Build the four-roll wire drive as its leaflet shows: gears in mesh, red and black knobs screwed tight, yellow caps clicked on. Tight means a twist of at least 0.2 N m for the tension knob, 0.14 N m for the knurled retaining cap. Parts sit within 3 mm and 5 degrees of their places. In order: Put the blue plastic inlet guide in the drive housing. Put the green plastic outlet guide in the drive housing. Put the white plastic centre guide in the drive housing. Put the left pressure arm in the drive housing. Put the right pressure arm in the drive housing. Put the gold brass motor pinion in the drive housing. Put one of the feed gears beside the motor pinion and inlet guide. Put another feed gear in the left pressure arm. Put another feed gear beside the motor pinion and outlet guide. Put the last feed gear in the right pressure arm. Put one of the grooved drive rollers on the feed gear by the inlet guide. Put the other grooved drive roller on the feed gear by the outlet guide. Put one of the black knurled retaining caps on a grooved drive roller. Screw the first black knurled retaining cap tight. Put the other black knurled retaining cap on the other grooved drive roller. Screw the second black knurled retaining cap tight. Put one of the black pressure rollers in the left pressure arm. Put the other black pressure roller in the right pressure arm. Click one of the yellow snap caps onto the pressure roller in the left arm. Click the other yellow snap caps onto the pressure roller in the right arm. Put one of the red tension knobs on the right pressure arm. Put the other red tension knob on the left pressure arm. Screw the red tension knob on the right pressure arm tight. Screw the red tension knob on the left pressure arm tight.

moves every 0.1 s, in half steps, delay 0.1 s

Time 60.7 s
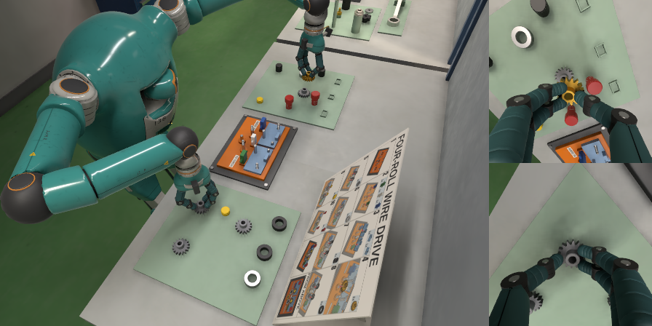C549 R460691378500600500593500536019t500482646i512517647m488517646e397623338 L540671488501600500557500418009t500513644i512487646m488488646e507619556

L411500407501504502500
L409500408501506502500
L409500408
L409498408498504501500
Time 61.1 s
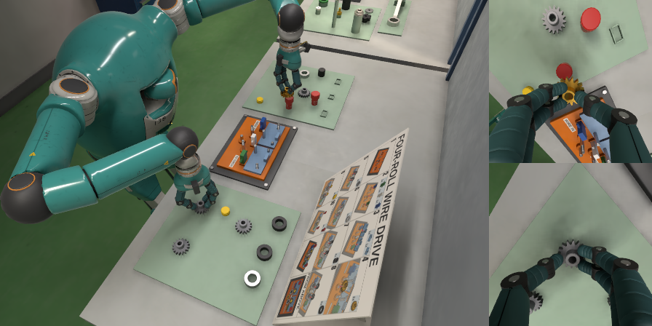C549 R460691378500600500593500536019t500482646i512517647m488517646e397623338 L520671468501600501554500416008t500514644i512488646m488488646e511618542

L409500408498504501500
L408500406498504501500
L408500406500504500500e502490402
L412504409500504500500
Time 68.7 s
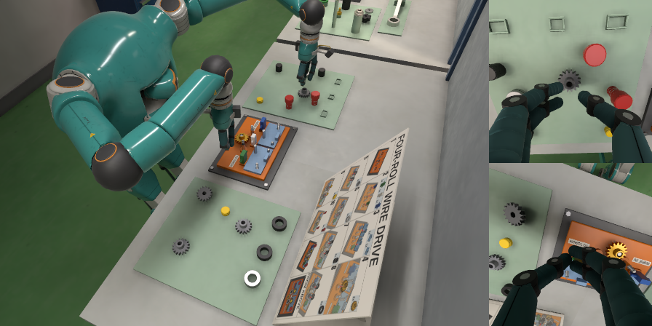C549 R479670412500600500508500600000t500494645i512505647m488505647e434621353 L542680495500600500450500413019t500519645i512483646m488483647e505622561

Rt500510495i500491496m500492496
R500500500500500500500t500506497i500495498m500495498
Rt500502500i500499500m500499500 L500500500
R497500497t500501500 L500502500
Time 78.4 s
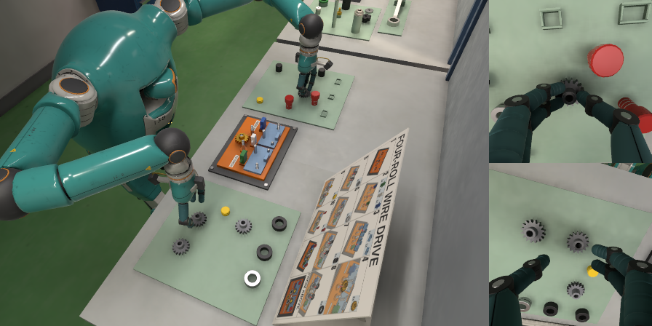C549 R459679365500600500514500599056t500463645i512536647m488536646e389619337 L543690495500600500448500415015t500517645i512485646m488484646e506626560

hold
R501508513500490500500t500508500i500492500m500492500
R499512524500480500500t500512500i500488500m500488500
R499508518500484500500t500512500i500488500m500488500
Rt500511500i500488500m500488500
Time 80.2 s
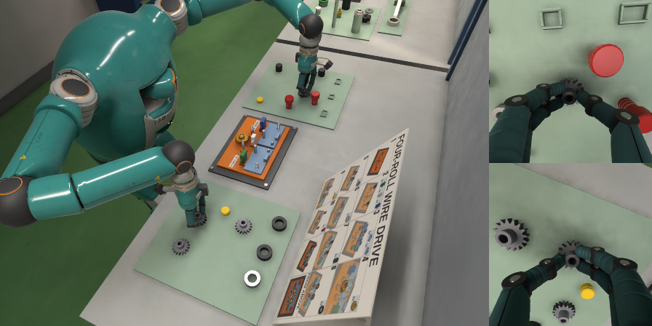C549 R459691368500600500504500600014t500484644i512515646m488516646e391624337 L543690495500600500448500415015t500517645i512485646m488484646e506626560

Rt500505498i500496499m500496499
R502504499t500511496i500491497m500492497
Rt500511496i500491497m500491497
hold
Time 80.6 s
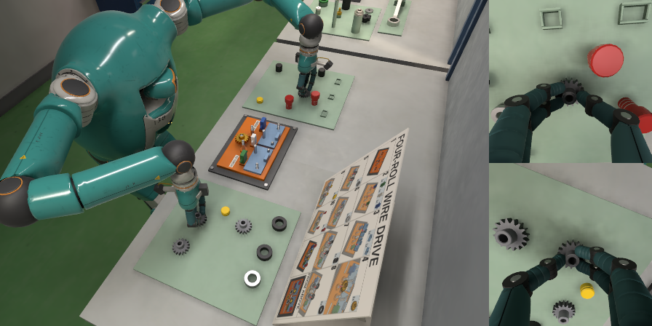C549 R459691368500600500504500600010t500486644i512513645m488514645e391624337 L543690495500600500448500415015t500517645i512485646m488484646e506626560

R501502502t500510497i500493498
Rm500492498
Rt500510496
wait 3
R500496500
R500490500
R502484499
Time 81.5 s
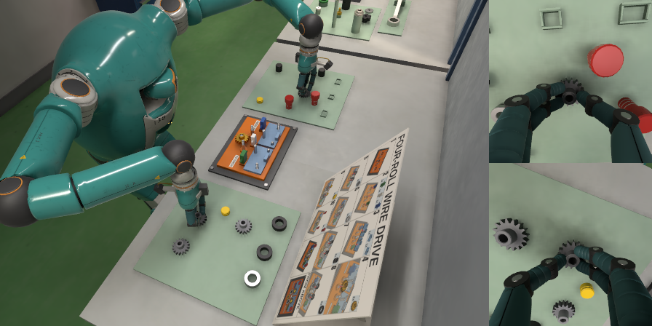C549 R459691368500600500504500600010t500487644i512513646m488514646e391624337 L543690495500600500448500415015t500517645i512485646m488484646e506626560

R503484501
R500490500
R500494500
hold
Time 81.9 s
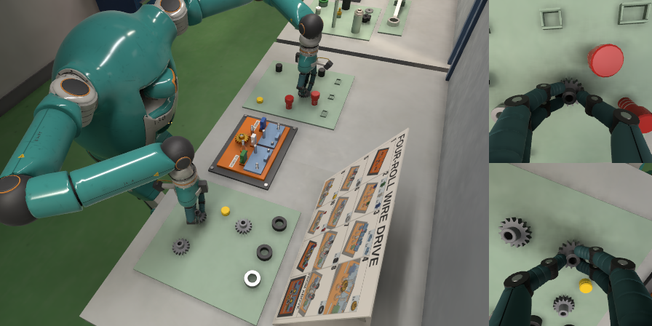C549 R459688368500600500504500600010t500487644i512513646m488514646e391623337 L543690495500600500448500415015t500517645i512485646m488484646e506626560

hold
R502482499
R503462501
R504436509498498501500
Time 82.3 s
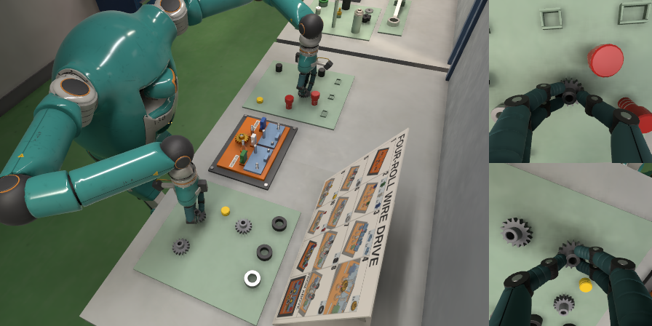C549 R459684368500600500504500600010t500487644i512513646m488514646e391622337 L543690495500600500448500415015t500517645i512485646m488484646e506626560

R509422522498494501500e519474505
R528436556500486500500e553486508
R546462587500476500500e591506514
R554484603501470502500e612514524
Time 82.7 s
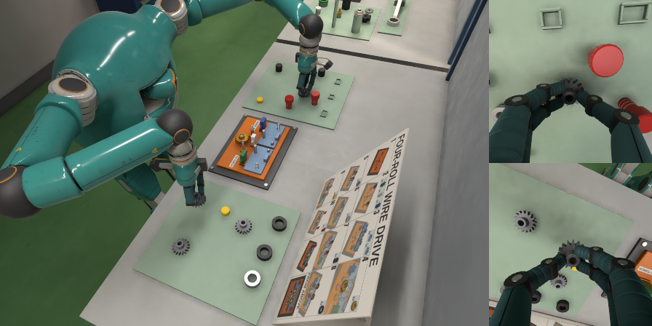C549 R463672377500600500496500600010t500487644i512513646m488514646e402619339 L543690495500600500448500415015t500516645i512485646m488484646e506627560

R555494605500466500500e612512533
R554500607500464500500e611516542
R554500607500462500500e610512554
R554500607500462500500t500509496m500491496e602506561
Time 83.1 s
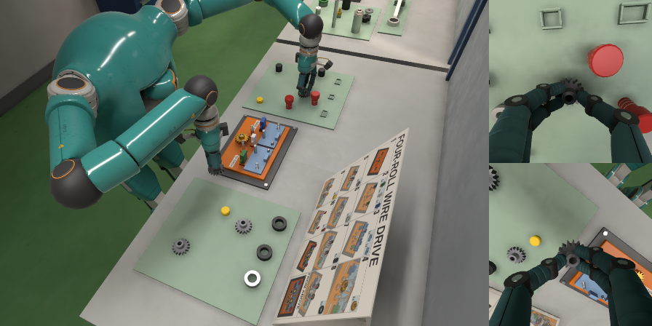C549 R475670400500600499470501595010t500487644i512513646m488514646e427622348 L543690495500600500448500415015t500517645i512485646m488484646e506627560

R554500607502462499500e597506570
R554500607502464499500e589506577
R556500607502466499500e584504586
R554502603500472500500e574500588
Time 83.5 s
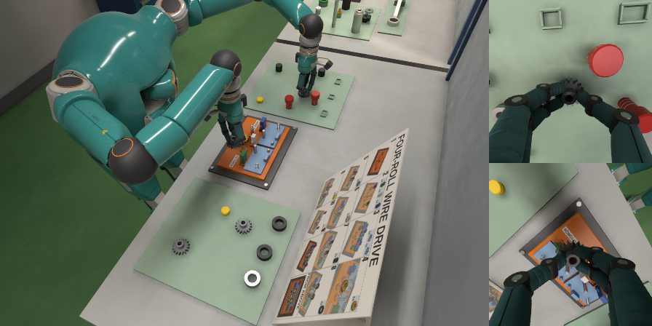C549 R487670423500600500445500583010t500487644i512513646m488514646e447623365 L543690495500600500448500415015t500517645i512485646m488484646e506627560

R547506595500478500500e562502585
R536514570501486497500e538504560
R521524539501494497500
R508516514
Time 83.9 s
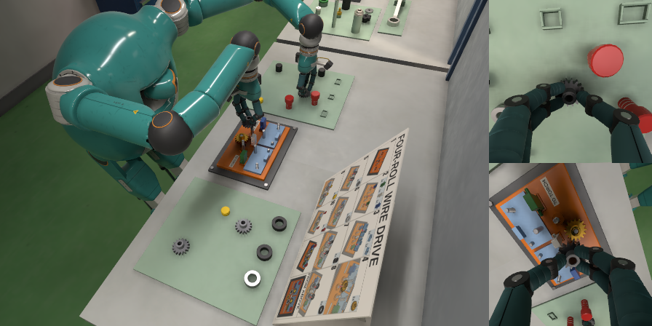C549 R496673441500600499434500575010t500487644i512513646m488514646e457624379 L543690496500600500448500415015t500517645i512485646m488484646e506627560

R502506504
hold
hold
R502502499500494500500
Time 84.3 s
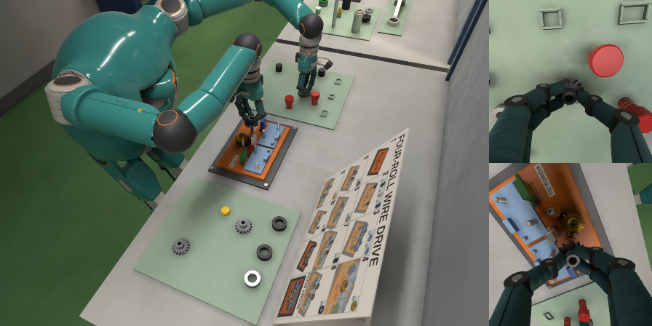C549 R497674442500600500433500575010t500487644i512513646m488514646e457625380 L543690495500600500448500415015t500517645i512485646m488484646e506627560

R502506499500488500500
R500512500500490500500
R500516500
R500526500
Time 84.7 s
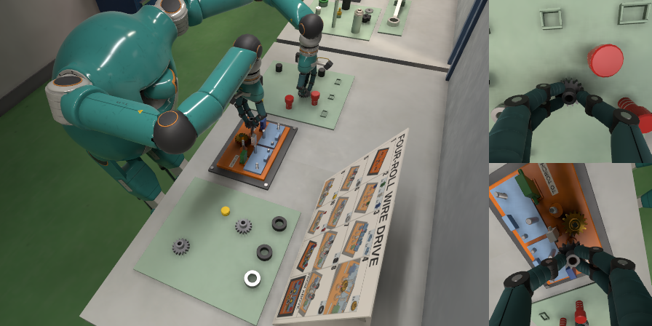C549 R497676442500600500429501570010t500487644i512513646m488514646e457626379 L543690495500600500448500415015t500517645i512485646m488484646e506627560

R502532499
R502530499
R500524500
R500522500
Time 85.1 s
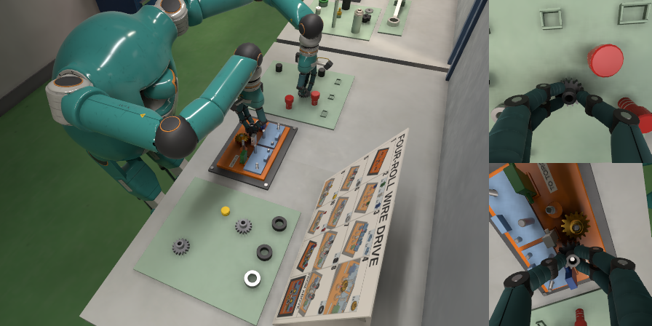C549 R497683442500600500429500570010t500487644i512513646m488514646e457630379 L543690495500600500448500415015t500517645i512485646m488484646e506627560

R500520500
R501512502
R501504502
hold
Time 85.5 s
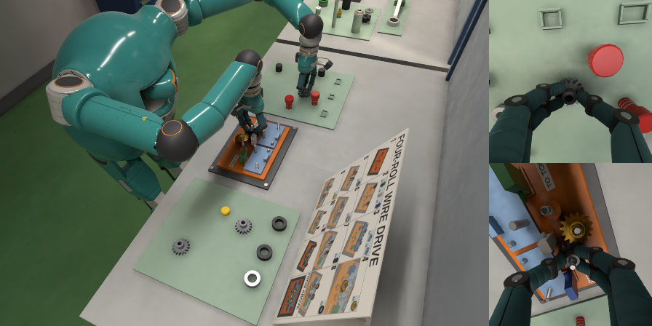C549 R497686442500600499429501570010t500487644i512513646m488514646e457631379 L543690495500600500448500415015t500517645i512485646m488484646e506627560

hold
Rt500505498i500497499m500496499
Rt500501500i500500501m500500501
Rt500499500i500502500m500502500
R500496500t500499500
R500482500
R502460499
